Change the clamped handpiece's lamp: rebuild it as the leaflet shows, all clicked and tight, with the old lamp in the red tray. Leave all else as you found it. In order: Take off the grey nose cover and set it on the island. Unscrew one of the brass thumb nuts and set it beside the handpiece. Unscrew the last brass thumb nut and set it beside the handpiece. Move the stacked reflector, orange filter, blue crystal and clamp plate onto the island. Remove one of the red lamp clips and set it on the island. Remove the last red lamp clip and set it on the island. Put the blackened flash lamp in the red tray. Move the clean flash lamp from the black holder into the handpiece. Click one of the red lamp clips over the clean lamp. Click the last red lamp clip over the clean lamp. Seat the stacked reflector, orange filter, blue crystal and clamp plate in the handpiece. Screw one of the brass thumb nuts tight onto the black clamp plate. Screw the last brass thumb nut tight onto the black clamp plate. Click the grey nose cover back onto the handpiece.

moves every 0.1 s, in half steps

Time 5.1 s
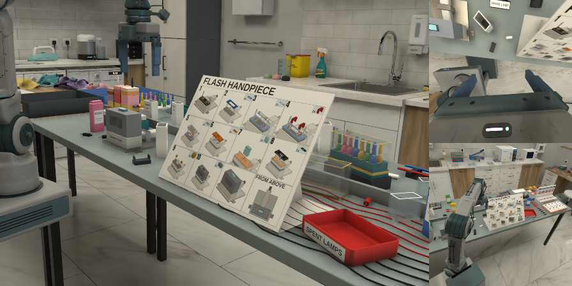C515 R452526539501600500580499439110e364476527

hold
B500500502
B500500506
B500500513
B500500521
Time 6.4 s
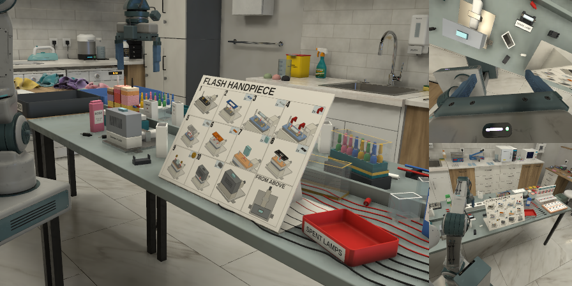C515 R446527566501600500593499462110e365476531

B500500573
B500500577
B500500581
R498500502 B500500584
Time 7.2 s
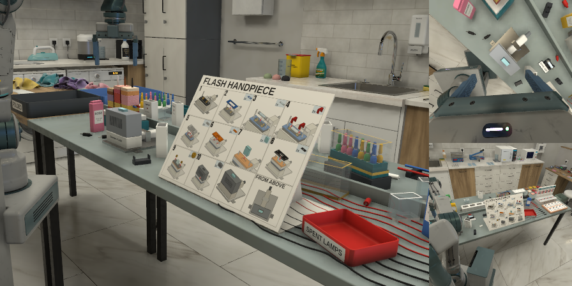C515 R420527606501600500600499507110e363476538

B500500593
B500500593
B500500592
B500500592
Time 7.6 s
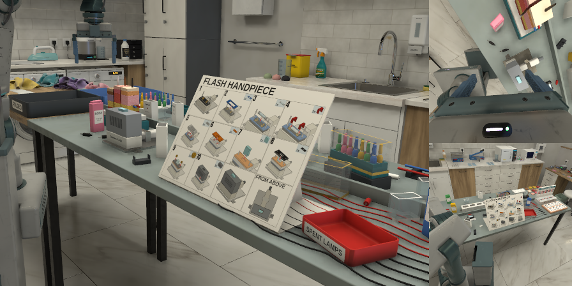C515 R398527621501600501595499532110e361476542

B500500590
B500500588
B500500585
B500500582
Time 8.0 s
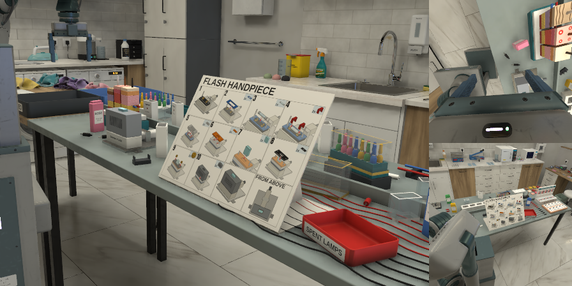C515 R375527631501600501584499554110e358476544

B500500578
R502500500 B500500574
B500500570
B500500565
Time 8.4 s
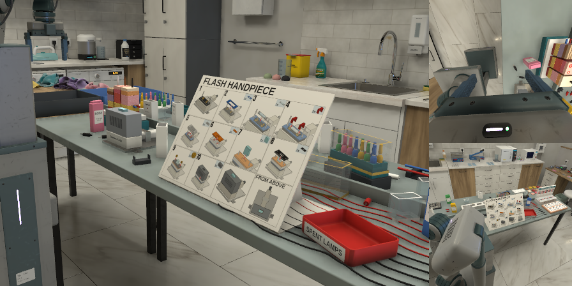C515 R353527634500600501571499571110e354476546

B500500560
B500500554
B500500548
B500500541
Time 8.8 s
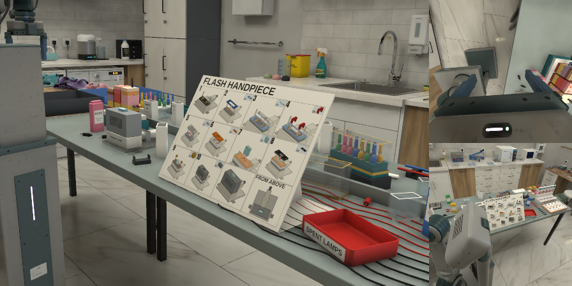C515 R337527634500600501559499581110e352476547

B500500535
R502500500 B500500529
B500500522
B500500515
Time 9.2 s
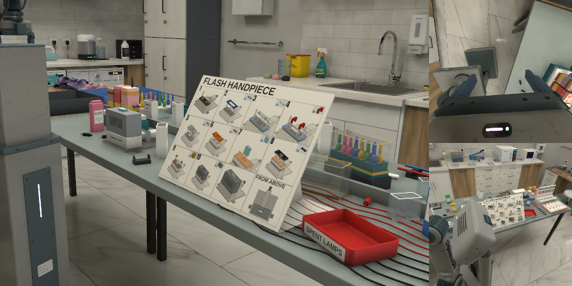C515 R328527632500600501551499586110e351476547

B500500508
B498500500
B491500491
B481500480
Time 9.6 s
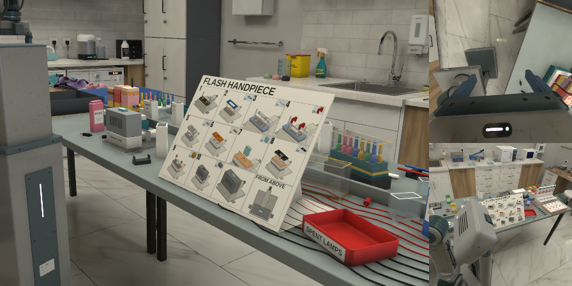C515 R327527632500600501550499586110e351476547

R504498500 B469501468
R506498500 B460502458
B451502450
B443503445
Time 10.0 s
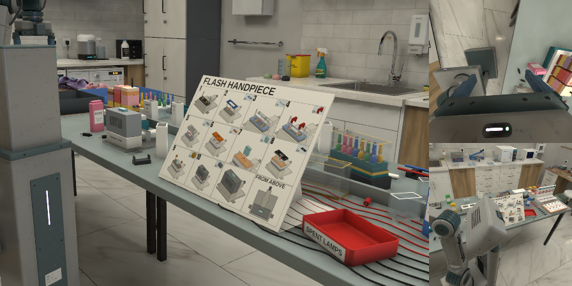C515 R348526627500600501558499581110e366476538

B437504438
B432504431
B429505430
R500500498 B426505429
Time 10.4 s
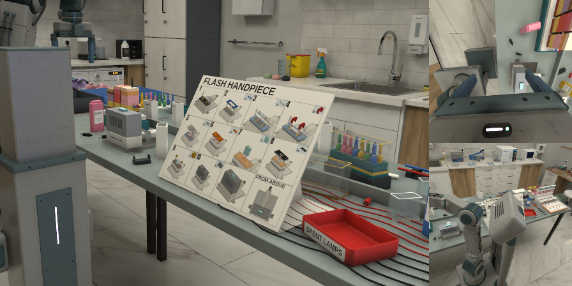C515 R386527610500600501572499570110e389476519

B426505427
B428505430
B431505432
B435504436
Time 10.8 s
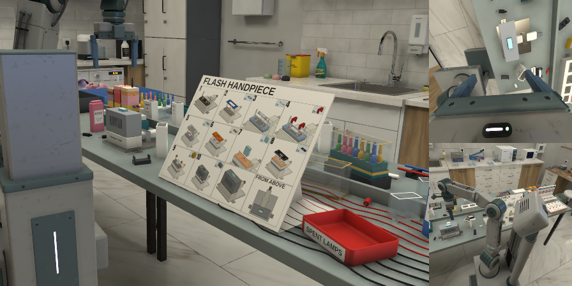C515 R430527580501600501586499552110e409476494

B441504444
B449503451
B457502458
R498500502 B466502469
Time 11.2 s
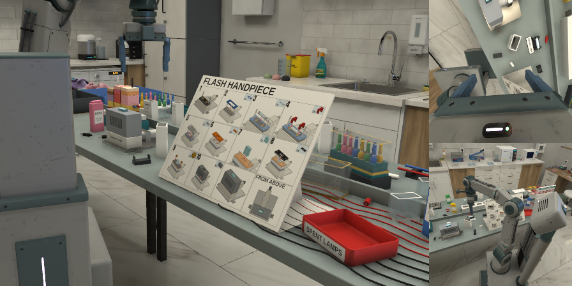C515 R455526554501600501592499538110e421476473

B476501478
R498500504 B487501488
R496500504
hold
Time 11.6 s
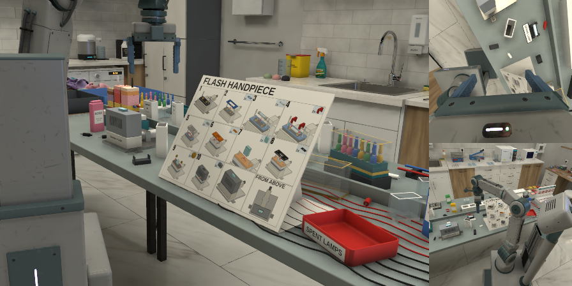C515 R460526547501600501594499535110e424476466

hold
hold
hold
hold
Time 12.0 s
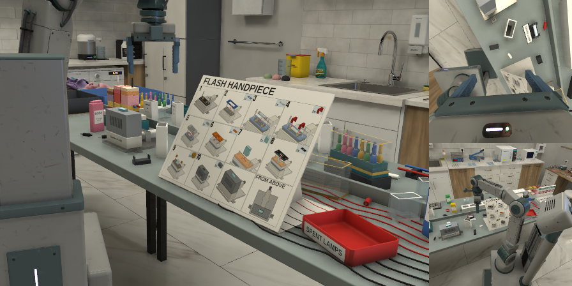C515 R460526547501600501594499535110e424476466

hold
hold
hold
R487500522498494502500 B500500500
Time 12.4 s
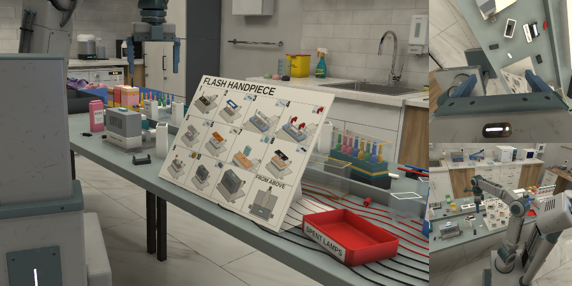C515 R460526547501600501594499534110e424476466

R473500543498490502500
R464498553498490500500e379496602
R469498543500494500500e381504598
R479502541502496500500e420512578
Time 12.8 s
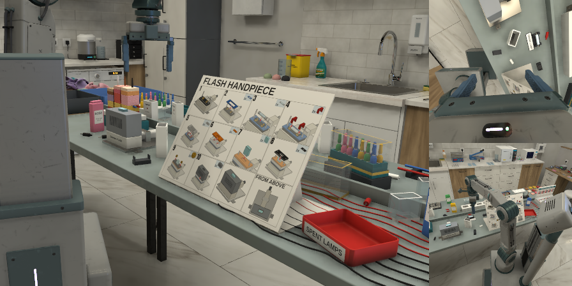C515 R455526554500600499592500539110e405476483

R481502541502496500500
R479500539500496500465
R464500557500494500500
R449502586500490500500
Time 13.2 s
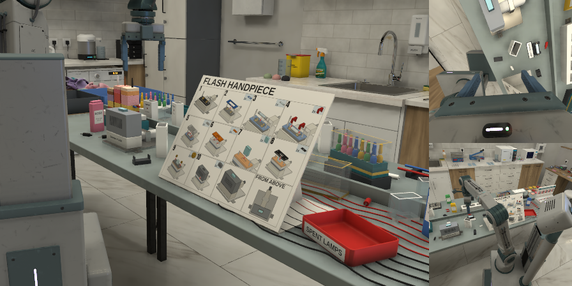C515 R451526562500600500591500542092e398479494

R435510606500488500500
R431520612500486500500e465540591
R435536606500486500500e468542583
R441554598502488500500e472544575
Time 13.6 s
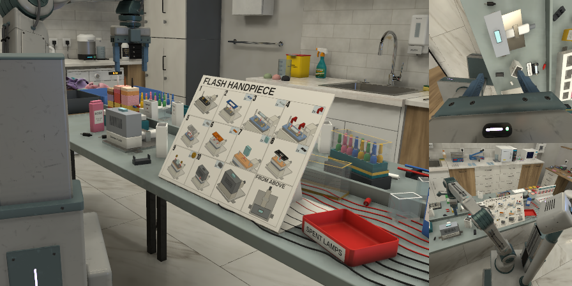C515 R437530586500600499586500551075e391486512

R448576582502488500500
R462590563502488500500
R475592541500488502500
R487584524500488502500
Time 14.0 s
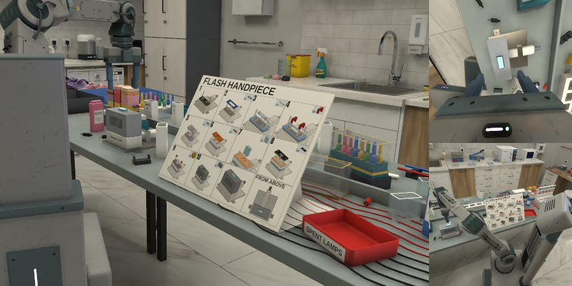C515 R428547599500600499581500558075e387493522

R492570510502486500500
R496552504502486500500e488506506
R498532500502490500500
hold
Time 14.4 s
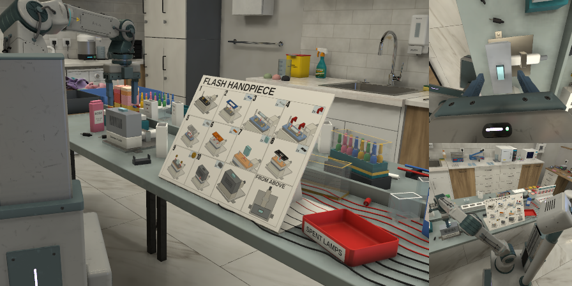C515 R427559601500600500576500565075e385495524

hold
R500498500
hold
R500506500
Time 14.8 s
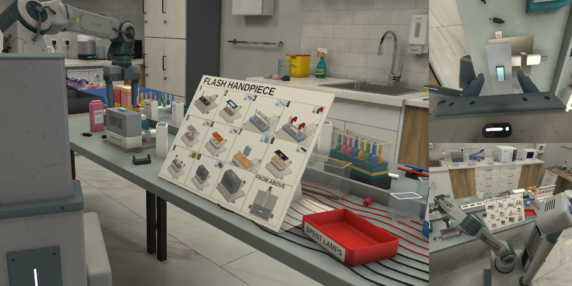C515 R427559601500600500576500565075e385495524

R502526500
R502548500
R502560500
R502556500
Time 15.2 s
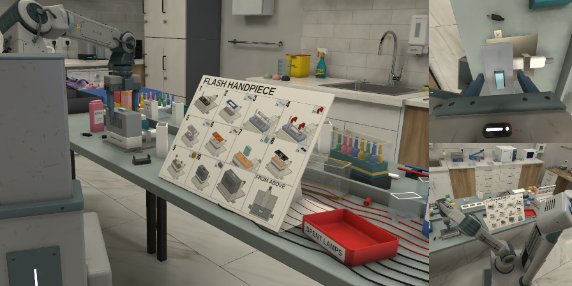C515 R427567601500600500576500565075e384496525

R500546500
R500534500
R500520500
hold
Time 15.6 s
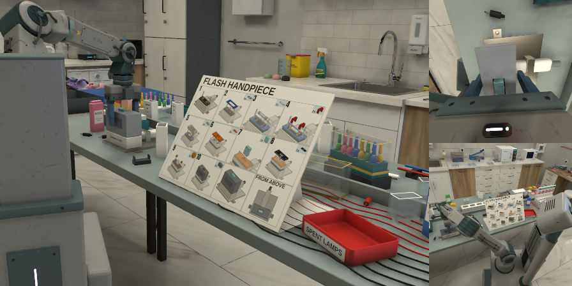C515 R428575601500600500576500565075e384497526

hold
R500498500498500500469
hold
R500500500500500500500
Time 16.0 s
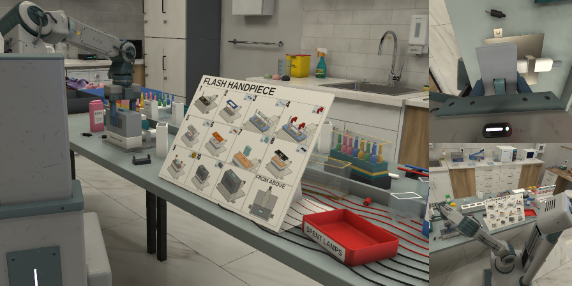C515 R427574601500600499576500565056e384498527

hold
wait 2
R502492502
R502484502e496500498
R502478502
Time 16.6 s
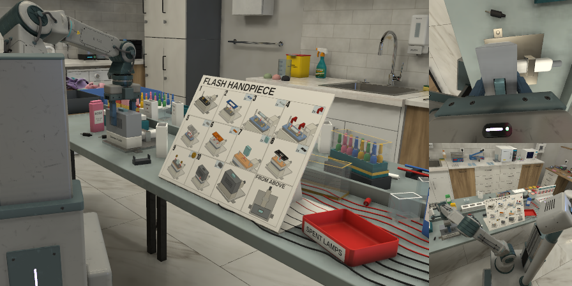C515 R427574601500600500576500565056e383497526

R502466502
R502452500
R500442500
R500414500
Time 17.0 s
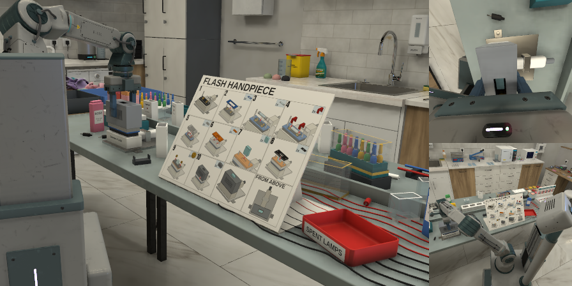C515 R427566601500600500576500565056e384496525

R492394502e510488486
R458404511
R421428520
R391462527
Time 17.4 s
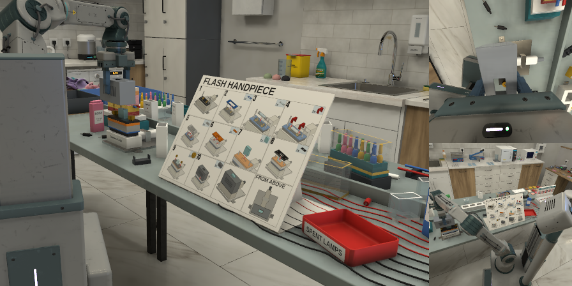C515 R420547603500600500576500565056e384494522

R381488532
R381518532
R393542529500500500500e450528511
R429578518e454526509
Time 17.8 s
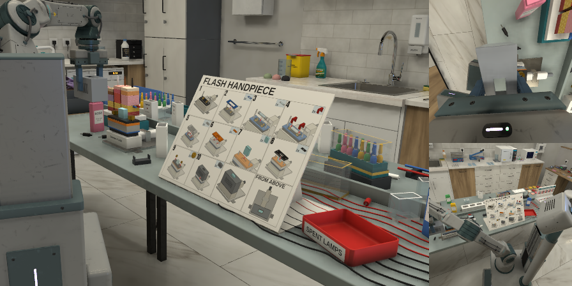C515 R397549609500600500576500565056e376498524

R466608509e462524507
R492620500e474520509
R500614500e478520511
R500598498e482520515
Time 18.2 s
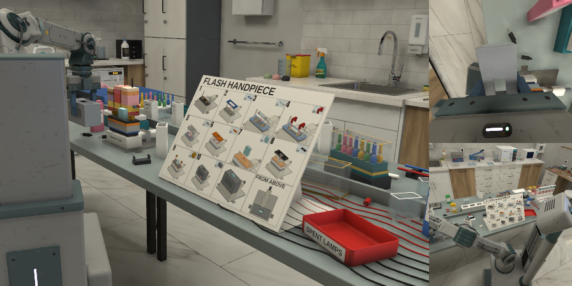C515 R392569610500600500576500565056e370503525

R502582500
R502562500
R500544500
R500522500
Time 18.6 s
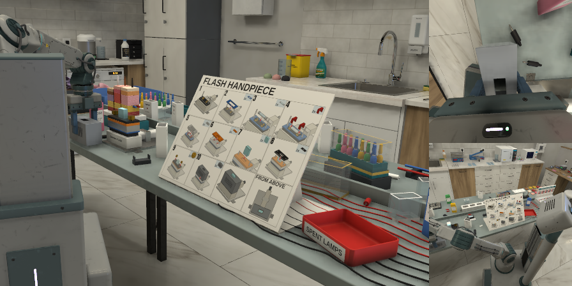C515 R392585610500600500576500565056e368506528

R500508500
hold
hold
R500500500
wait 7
R500500500500500500516
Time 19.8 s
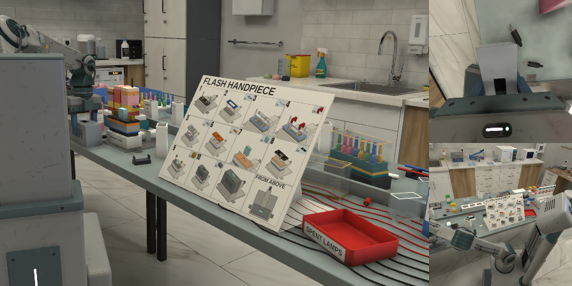C515 R392586610500600500576500565056e368506528

hold
hold
hold
R500494500
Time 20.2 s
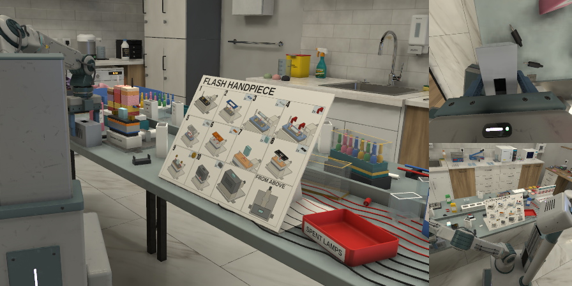C515 R392586610500600500576500565072e367506528

R500470500
R500440500
R502404500
R502384498498506500500e518478483
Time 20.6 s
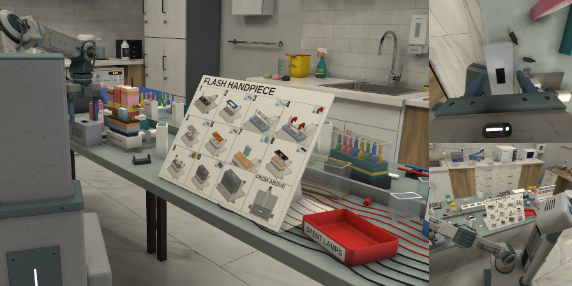C515 R392572610500600500576500565072e370503526

R508386496498534500500e512486490
R516404494498566500500e506492494
R534432487500594500500e502496496
R549458479500612500462e498498496
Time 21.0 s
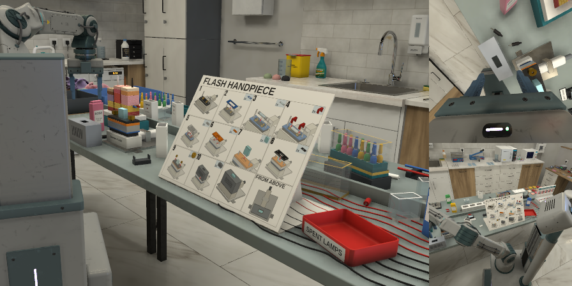C515 R397554608500600500598500521072e371500524

R559482472498620500500e494502498
R565494472498622500500e492506504
R569500470498620498500e490510508
R569500470498620498500e492514510
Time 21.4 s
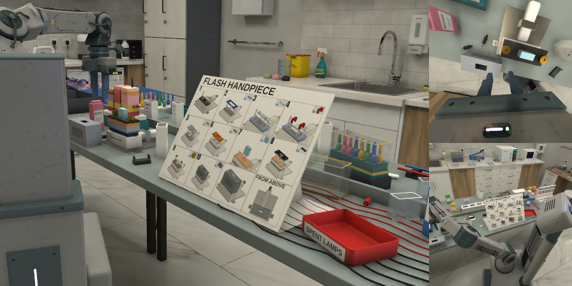C515 R410553602500600500581500441034e370501524

R567500470498622500500e492516516
R567502472498622500500e495520520
R565500472498622500500e495524524
R561502474498620498500e497528526
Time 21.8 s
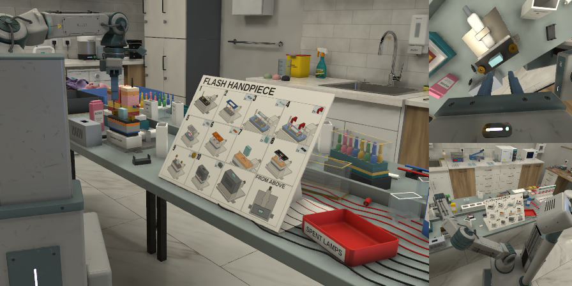C515 R423553596499600500509500400034e369505528

R555502476498620498500e497532530
R549506479498622498500e499534532
R543510481500622500500e497538534
R536516485500622500500
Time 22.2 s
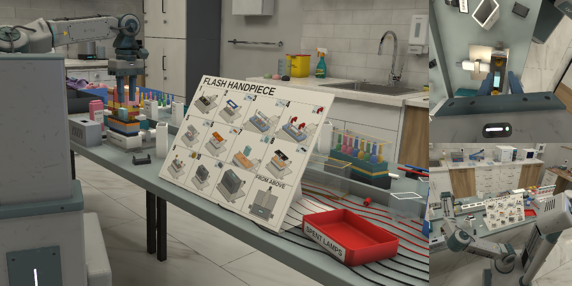C515 R433554592500600501431500428034e368512534

R526522489498620500500e499524520
R516524494498620500500
R510522496498622498500e494516510
R504518498498612498500e492518510
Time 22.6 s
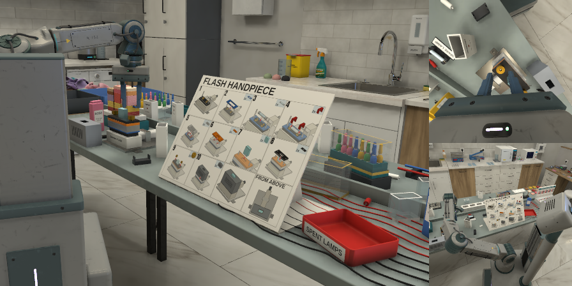C515 R436559591500600500400500504034e368517538

R500510500498570500500
R500504500
R500500500500504500500
hold
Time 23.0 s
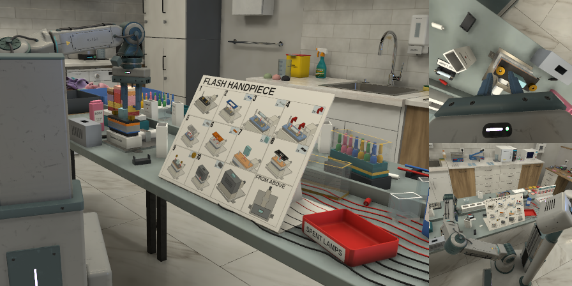C515 R436559591500600500403500524034e367519539

hold
R500512500
R500528498
R500538496
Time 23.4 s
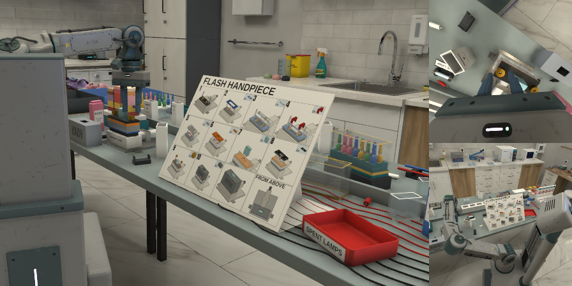C515 R436563590500600500403500524034e366519539

R500536498500500500478
R500524498
hold
hold
hold
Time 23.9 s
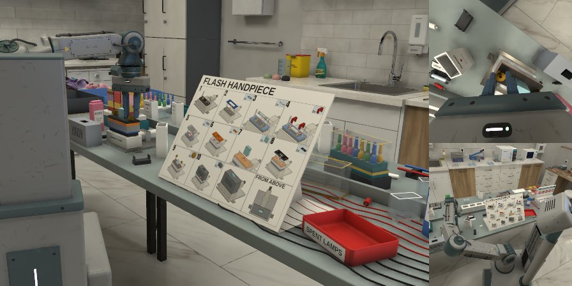C515 R436566590500600500403500524021e365521540

R500506500500468500500
R500506500500420500500e506476486
R500506500502384500500
R500506500502372500500e515456472
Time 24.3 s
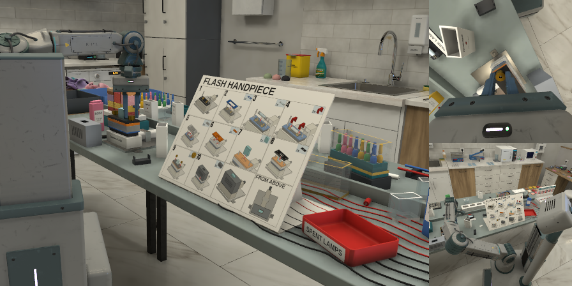C515 R436566590500600501405500469021e367516537

R500506500502368500500
R500506500500368500500e523456471
R500506500500370502500
R500506500500370502500
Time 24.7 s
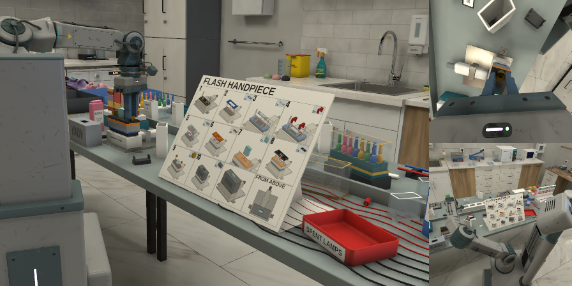C515 R436566590500600500465500406021e371507531

R500506500500370502500e533456469
R500506500502368500500
R500506500502368502500e535462471
R500506500502370502500
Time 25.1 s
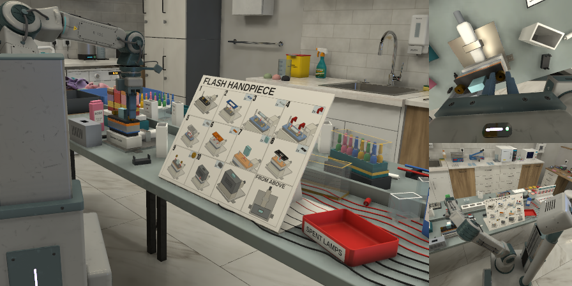C515 R436566590500600500552500415021e378498525

R500506500500370500500
R500504500500370500500e539470475
R500504500500370502500
R500504500500370502500
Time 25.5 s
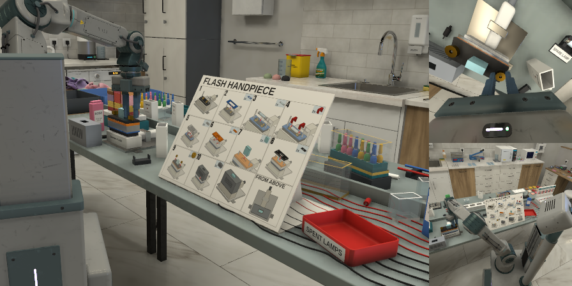C515 R436566590500600500597500476021e386492519

R500504500500368502500e537480481
R500504500502368502500
R500504500502370502500
R500504500500370502500
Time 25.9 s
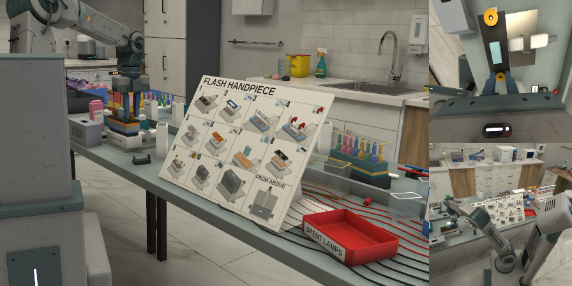C515 R436566590500600500579500561021e394488515

R500504500500370500500e526490489
R500504500500368500500
R500504500500368500500
R500502500502370502500
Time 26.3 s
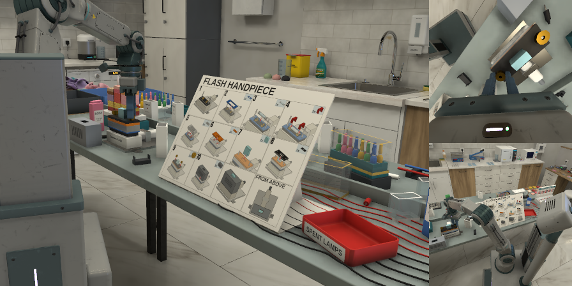C515 R436566590501600500490500599021e400486513

R500502498502370502500
R500502498502370502500e520496491
R500502498500394500500
R500502498500430500500
